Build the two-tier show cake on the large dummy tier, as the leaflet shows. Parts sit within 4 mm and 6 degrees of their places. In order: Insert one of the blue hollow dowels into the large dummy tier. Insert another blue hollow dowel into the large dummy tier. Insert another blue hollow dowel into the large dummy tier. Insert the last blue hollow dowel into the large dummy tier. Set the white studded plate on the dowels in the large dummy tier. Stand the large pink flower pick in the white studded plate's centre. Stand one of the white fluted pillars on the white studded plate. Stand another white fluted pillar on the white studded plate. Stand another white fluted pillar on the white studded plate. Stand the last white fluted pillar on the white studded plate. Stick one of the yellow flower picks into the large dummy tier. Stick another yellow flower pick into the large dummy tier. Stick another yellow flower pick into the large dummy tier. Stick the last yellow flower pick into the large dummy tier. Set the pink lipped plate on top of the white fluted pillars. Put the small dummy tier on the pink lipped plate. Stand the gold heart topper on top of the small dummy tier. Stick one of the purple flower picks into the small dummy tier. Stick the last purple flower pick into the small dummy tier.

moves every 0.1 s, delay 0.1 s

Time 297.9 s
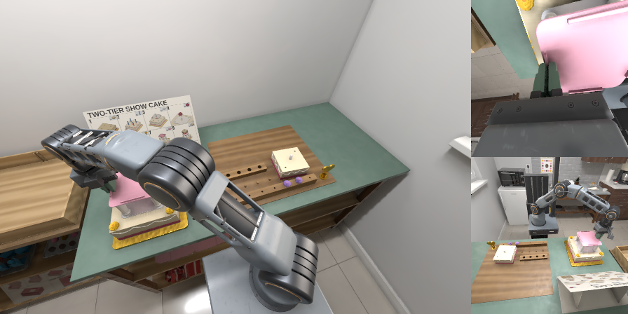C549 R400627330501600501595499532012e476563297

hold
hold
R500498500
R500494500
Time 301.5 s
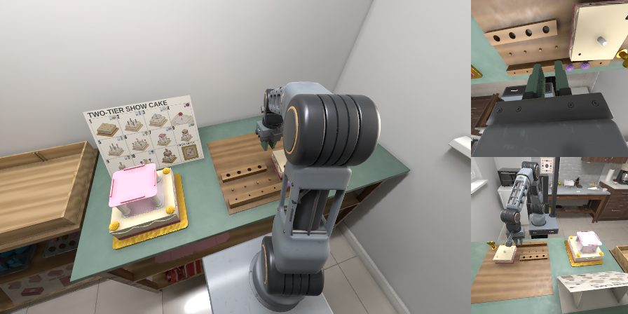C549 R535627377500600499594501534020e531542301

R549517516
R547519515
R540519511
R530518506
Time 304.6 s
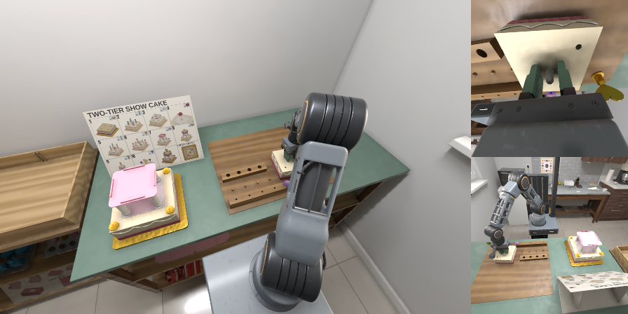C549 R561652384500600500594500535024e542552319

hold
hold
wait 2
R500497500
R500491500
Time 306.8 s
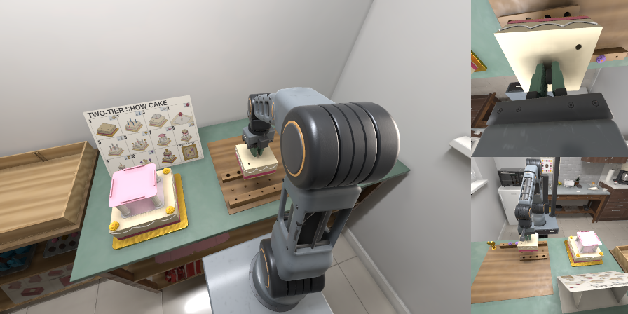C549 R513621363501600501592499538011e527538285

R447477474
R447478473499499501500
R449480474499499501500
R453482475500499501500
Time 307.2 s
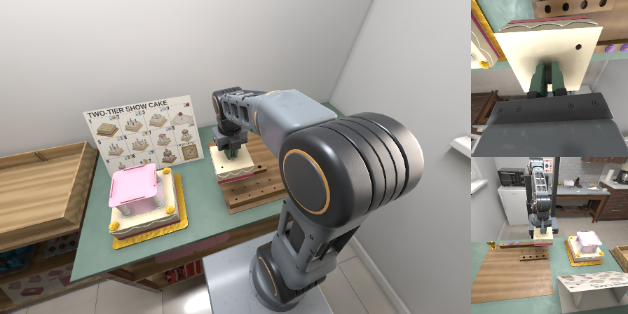C549 R488611350501600500592499540011e527537279

R458484477500499501500
R465487480
R473490485500499500500
R480493489
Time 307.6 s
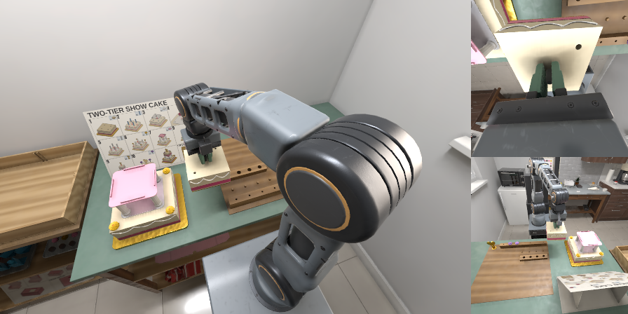C549 R472606341500600501591499542011e526537278

R481493490
R478492488
R472491484500499500500
R465491481
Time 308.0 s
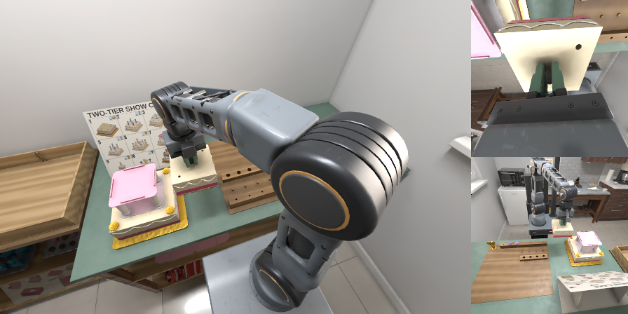C549 R464603337500600501591499542011e523537279

R464492482499499501500
R469495486499499501500
R479499491500499500500
R488502496
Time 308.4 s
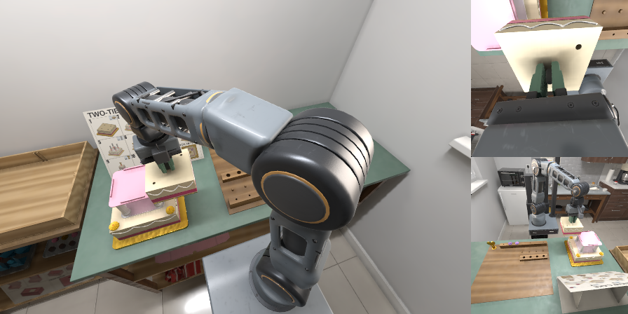C549 R449601329500600501590500543011e518538282

R494503500
hold
hold
hold
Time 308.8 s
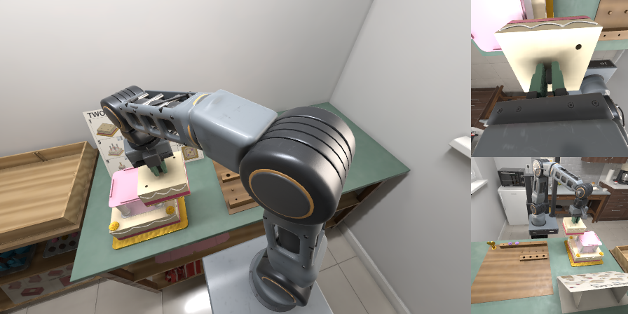C549 R447602329500600501590500544011e516539283

hold
hold
R493500501
R484501503
R473503505
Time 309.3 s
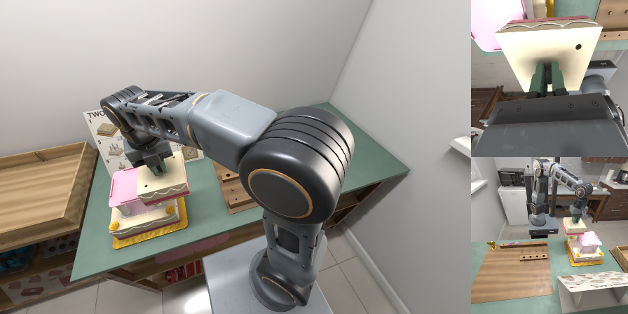C549 R445602330500600501590500543011e513539284

R466504506
R463504507500499501500
R462504507500499501500
R465504507
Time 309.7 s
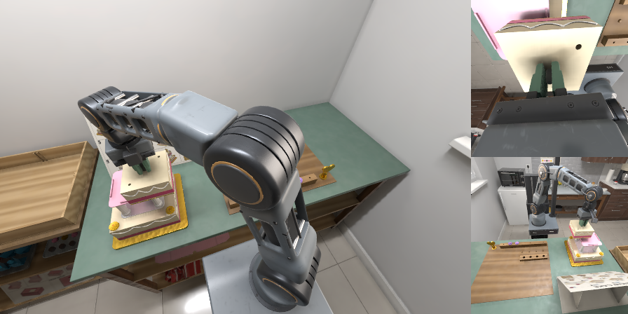C549 R430604332500600500590500544011e501544290

R470504506
R476503505
R482502504
R489502502
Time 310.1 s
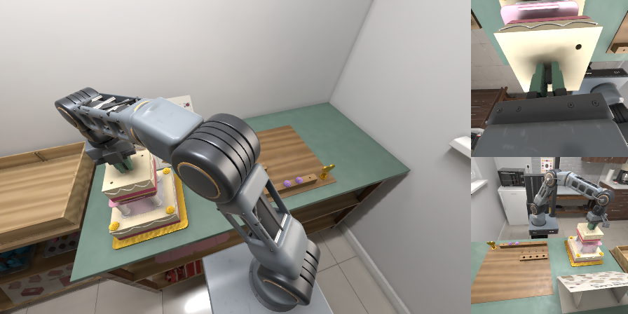C549 R418606335500600500590500544011e491550294

R495503501
hold
R500500500
hold
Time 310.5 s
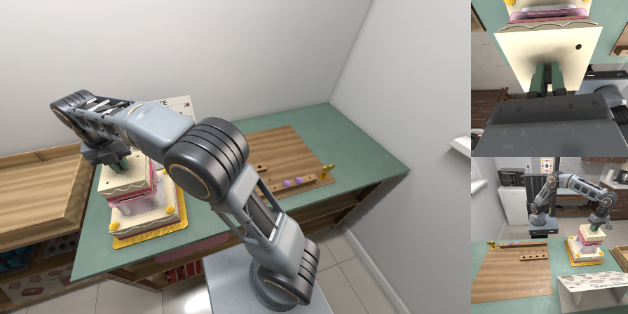C549 R415607335500600501590500544011e490551295

hold
R500500500
R500502500
R501504500499500499500
R501505499
R500504500500500500500
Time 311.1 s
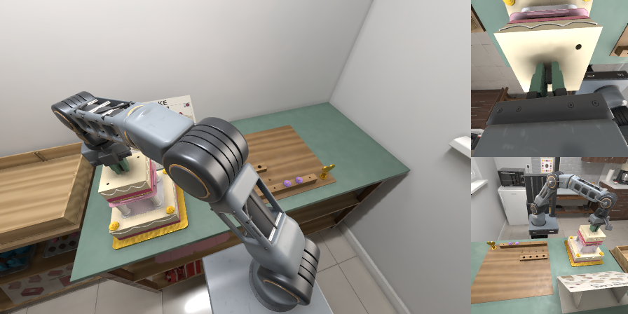C549 R416609335500600500590500544011e489552295

hold
hold
R501500500500500500516
hold
hold
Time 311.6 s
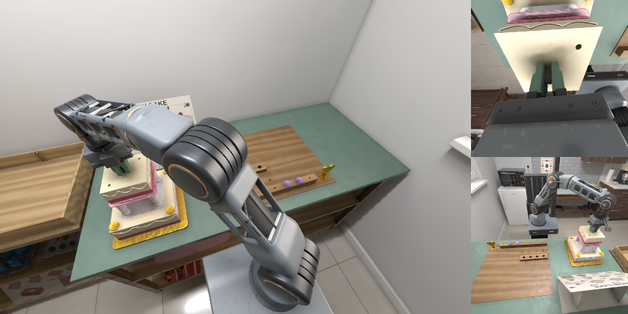C549 R416610335500600500590500544011e489552295

R500499500
hold
hold
hold
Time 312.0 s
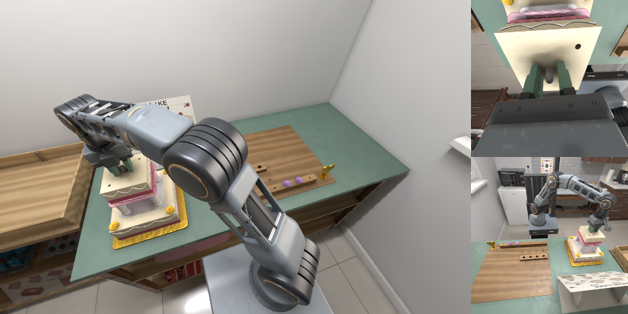C549 R415610335500600500590500544027e489552295

R500494500
R500486500
R500483500
R501483500
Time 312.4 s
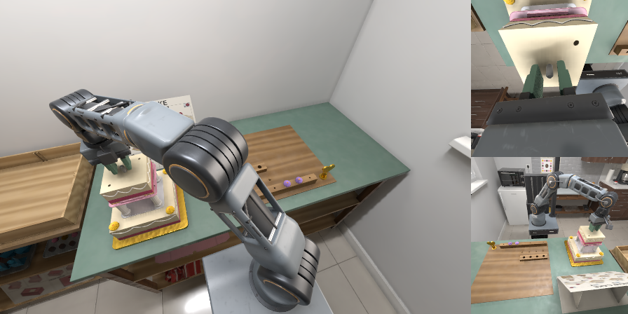C549 R415605335500600500590500544027e489551295

R509484499500497500500
R521483497500493500500
R532487496500489500500
R538494496500485500500
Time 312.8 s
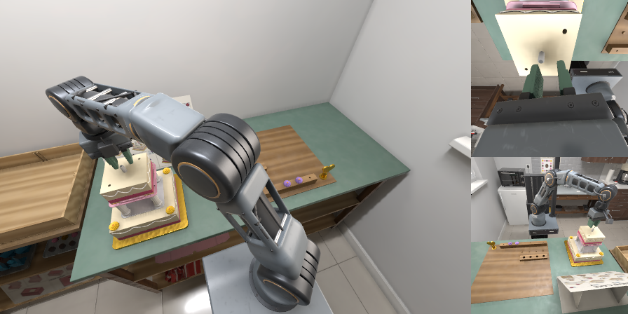C549 R426598334500600500583500555027e497546292

R535499496500485500500
R528501497500487500500
R522502498500490500500
R520502498500492500500
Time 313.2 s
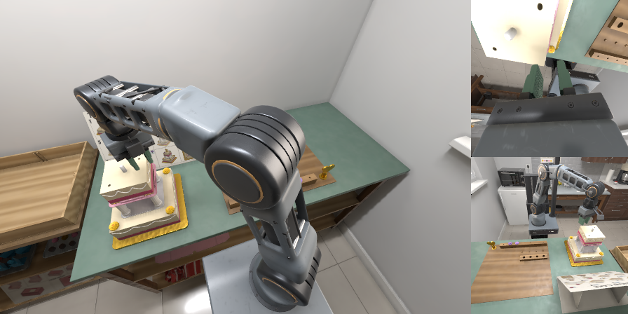C549 R437599333499600500573500569027e508541287

R530504499500489499500
R544507501500483499500
R555508503500481500500
R560509505500481500500
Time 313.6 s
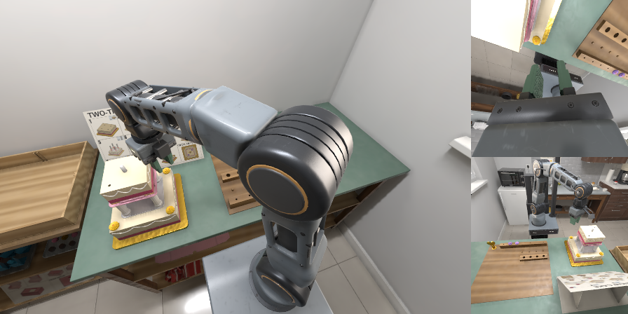C549 R455602333500600500555500583027e520538281

R561510508500482500500
R561511510500484500500
R561512512500485499500
R561512514500486499500
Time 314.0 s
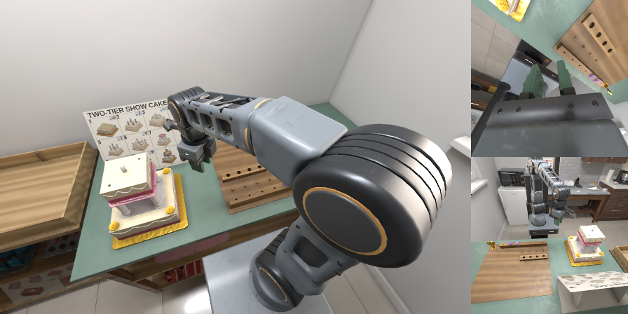C549 R481607337499600500532500595027e531537272

R561511515500487499500
R561511515500488499500
R560512516501489500500
R560512518501489500500
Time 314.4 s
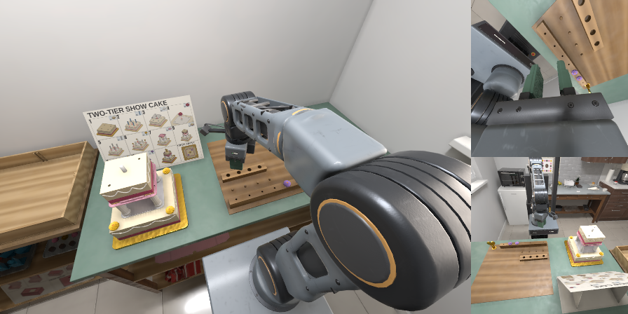C549 R508612344499600500514500599027e532537266

R560512518501489499500
R560513518500490499500
R560513519500490499500
R560513520501490499500
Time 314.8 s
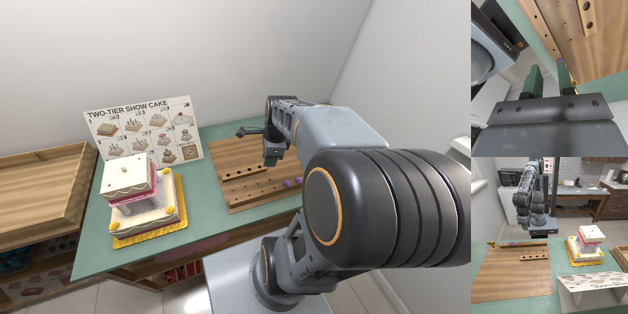C549 R534617351499600500497500600027e530537273

R560513520501491499500
R560514520500491499500
R560516520500491499500
R560517519501492499500
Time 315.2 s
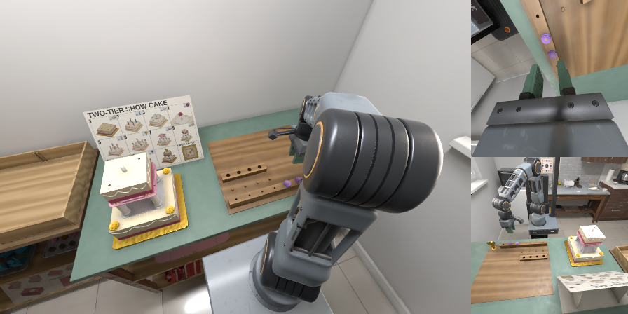C549 R560624359499600499483500599027e535538288

R559519519501492499500
R557522518500492499500
R552524516500494499500
R545524514501495499500
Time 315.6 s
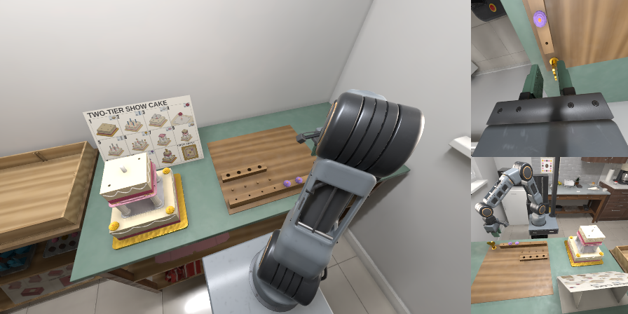C549 R584633366499600499472500596027e546544302

R536522511501496499500
R527521508
R517516506
R510511504500500499500
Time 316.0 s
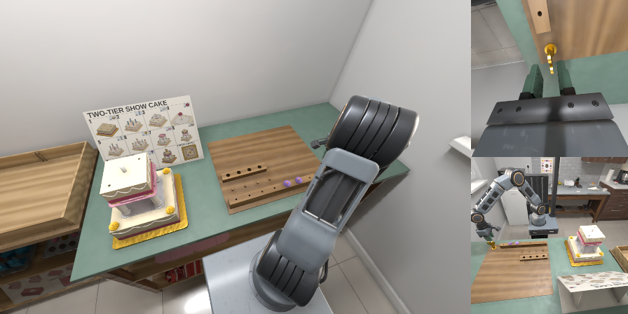C549 R596642370499600500468500595027e554550310

R505506502
hold
hold
R502507500500500499494
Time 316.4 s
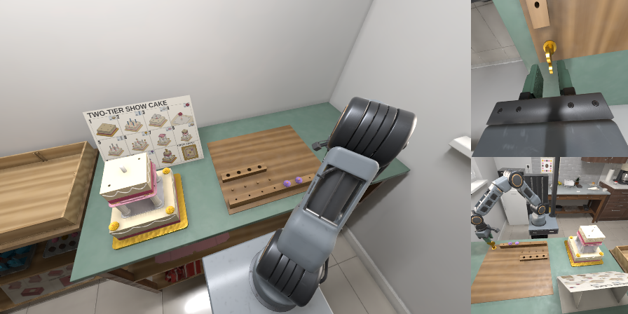C549 R598643371500600500468500595027e555551311

R504514501
R503518501500501500500
R502518500
R500517499
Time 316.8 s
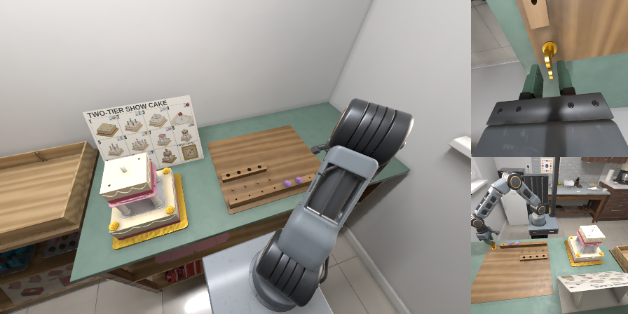C549 R599651371500600500469500595021e558554313

R500515500
R500511501
R500507500
hold
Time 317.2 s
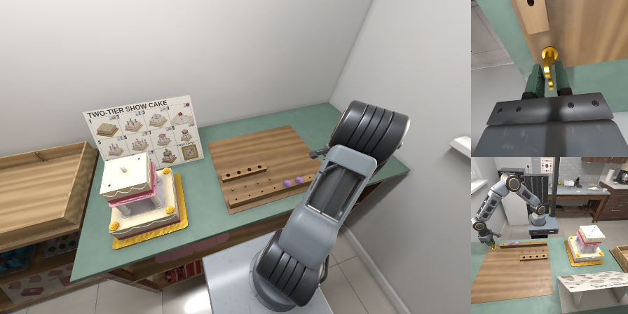C549 R599655371500600500469500595021e559556315

hold
hold
R500500500500500500478
hold
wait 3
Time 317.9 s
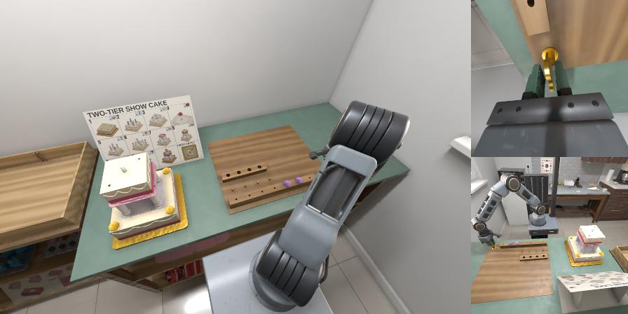C549 R599655371500600500469500595007e559556315

hold
hold
hold
R500497500
R500491500
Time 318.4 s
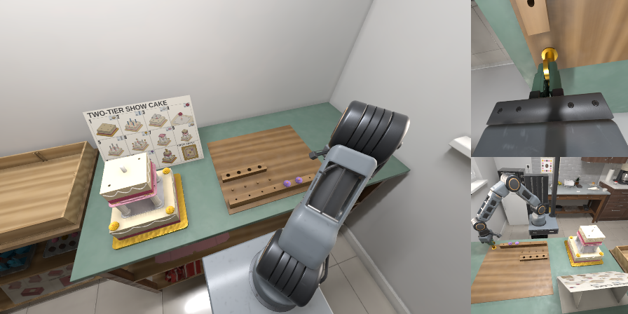C549 R599655371500600500469500595005e559556315

R498485500
R495481499
R487472498
R474462496
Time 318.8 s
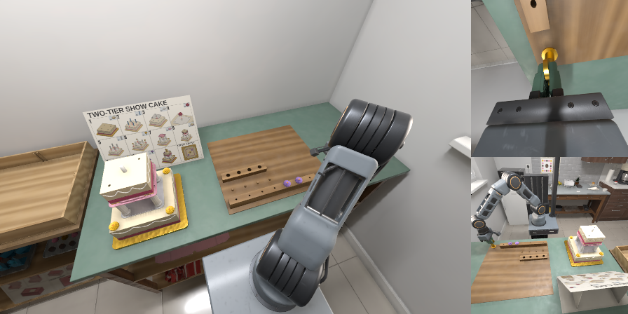C549 R597648370500600500469500595005e555551311

R465459496
R462463496
R464470497
R469476497500499501500
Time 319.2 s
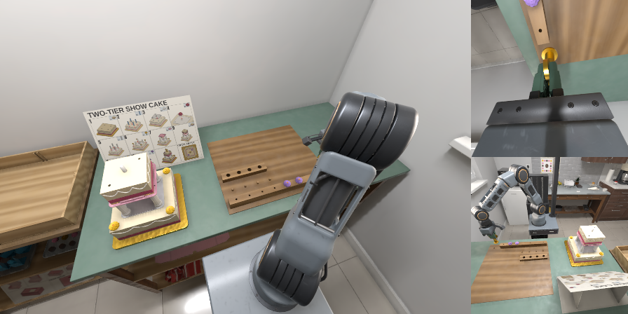C549 R582631369501600500469500595005e544543301

R476483497
R482489498
R481489499
R474484498
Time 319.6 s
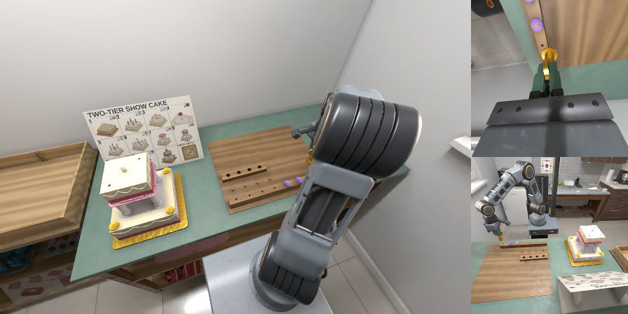C549 R572625367500600500468500595005e539541296

R462479496
R451475494
R445474492
R443475490
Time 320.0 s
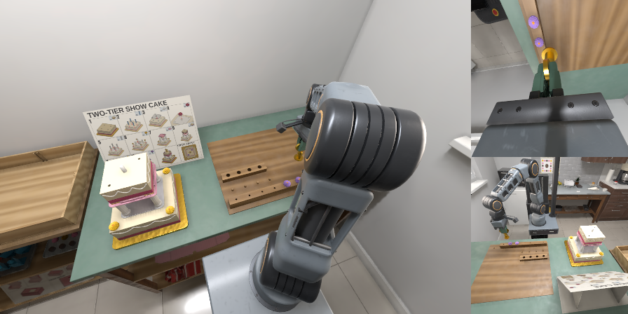C549 R554615365501600501468500595005e532538286

R442477490
R441480489
R440482489
R440483488
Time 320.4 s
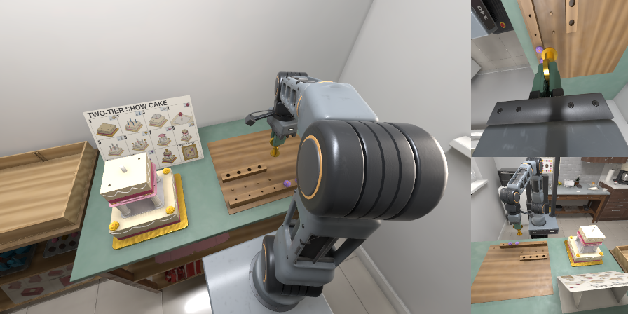C549 R525604360501600501468499595005e529537277

R440483487
R439485487
R439486487
R439487486499499501500
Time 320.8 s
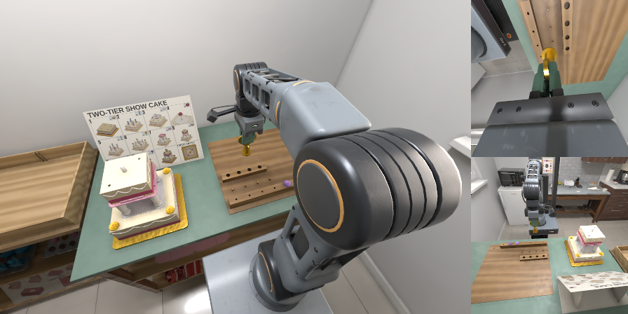C549 R499597354501600501468499595005e529537276

R439488486
R439490486
R439490486
R439491485
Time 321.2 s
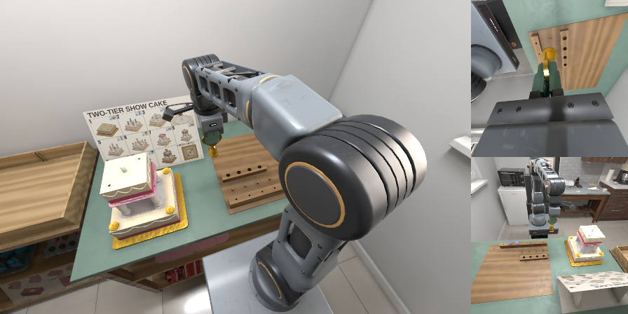C549 R476593349500600501467500595005e524537281

R438491485
R438492485
R438493485
R438494486
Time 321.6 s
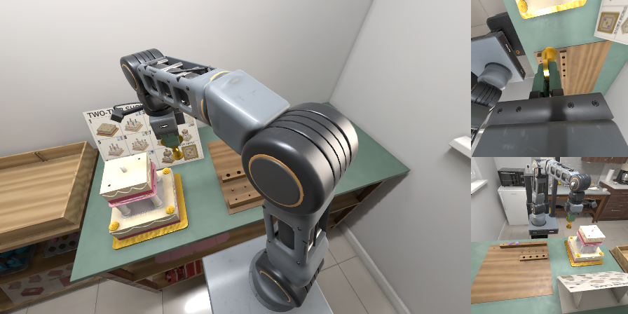C549 R449589342500600501467499595005e512540288

R442495487500500500500
R448496488
R456498491
R464501493
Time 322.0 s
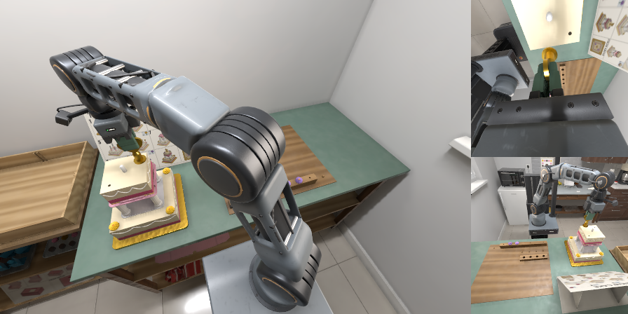C549 R423586336500600501467499595005e496548293

R474503496
R484504499
R493503500
R497502500
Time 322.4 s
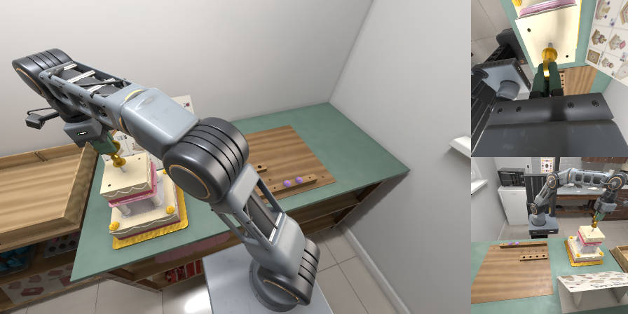C549 R415587334500600500468500595005e489552295

hold
hold
hold
R501501500
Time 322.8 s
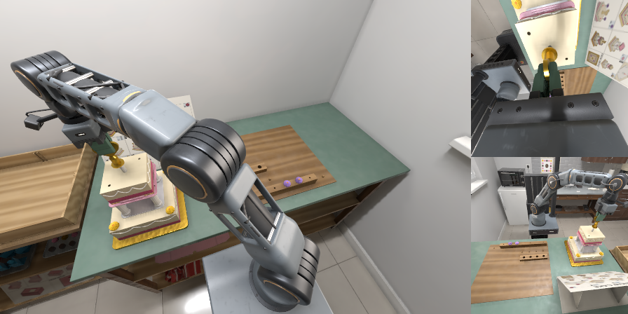C549 R415588334500600501468499595005e489552295

R501503501
R501505501501499500500
R501505501
R501505500
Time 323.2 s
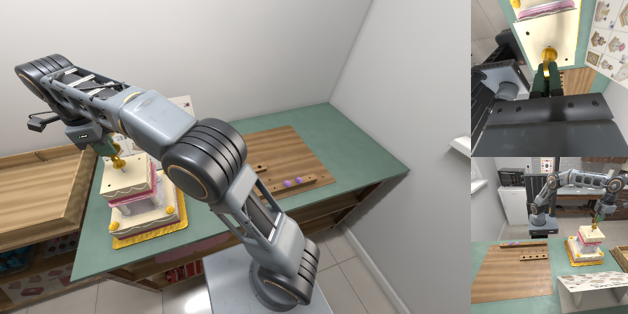C549 R415590335500600501467499594005e489552295

R501505500
R501505500
R500505500
R500506500
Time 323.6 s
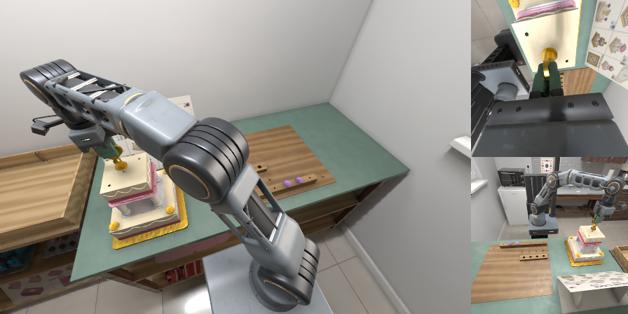C549 R416592335500600501467499594005e490551295

R500506500
R500505500
R500505500
R500506500
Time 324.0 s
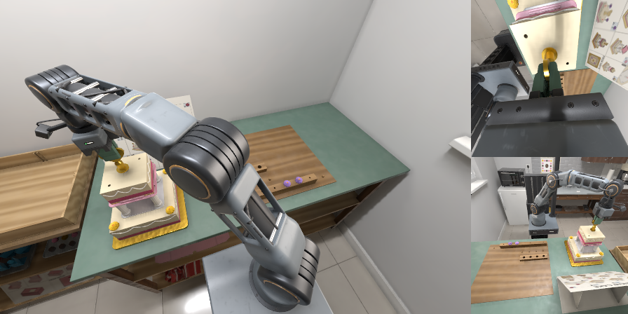C549 R415595335500600501467499594005e490551294

R501505500
R501505500
R500505500
hold
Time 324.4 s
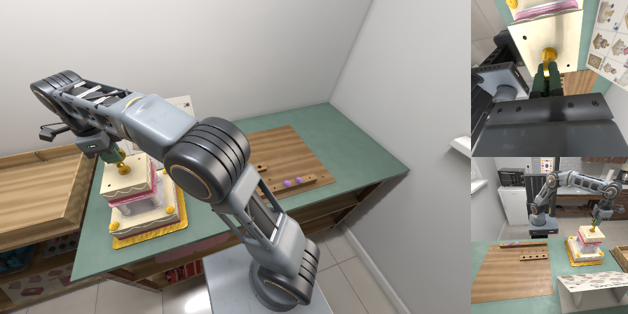C549 R416597335500600501467499594005e490551294

hold
R500500500500500500517
hold
hold
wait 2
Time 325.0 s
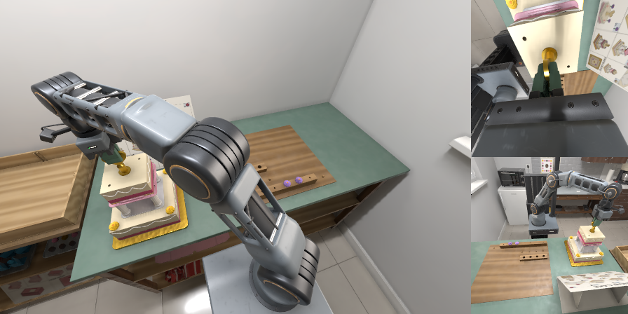C549 R415597335500600501467499594014e490551294

hold
hold
R500494500
R500486501
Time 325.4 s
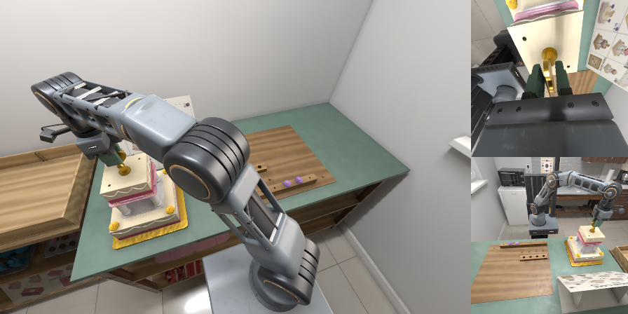C549 R415597335500600501467499594022e490551294

R501481500
R501481500
R508483500500501500500
R518487502500502500500
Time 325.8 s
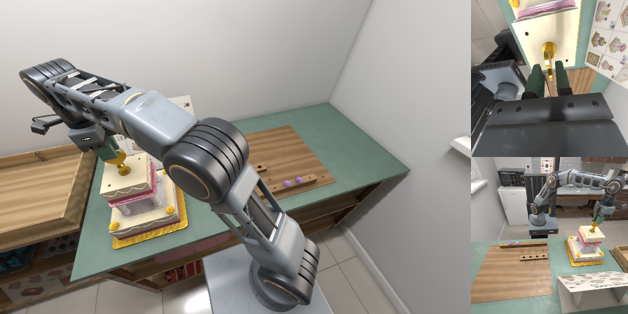C549 R417588335500600501467499594022e491551294

R533494503500505500500
R545503505500509500500
R546508506500510500500
R539510505500509500500
